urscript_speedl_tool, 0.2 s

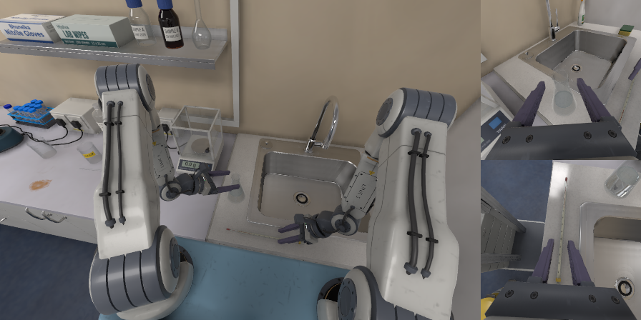R 149 690 243, -57 82 10, 18 0 98, 28. L -34 598 425, 76 47 45, 51 0 -86, 66. Camera 731, 0 75 66, 100 0 0

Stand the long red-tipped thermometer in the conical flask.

speedl(in_tool([0.001, -0.005, 0.061, 0.00, 0.00, 0.00]), a=5) # right
rq_move(166) # right
speedl(in_tool([0.001, -0.043, -0.173, -0.12, 0.15, 0.06]), a=5) # left
rq_move(36) # left
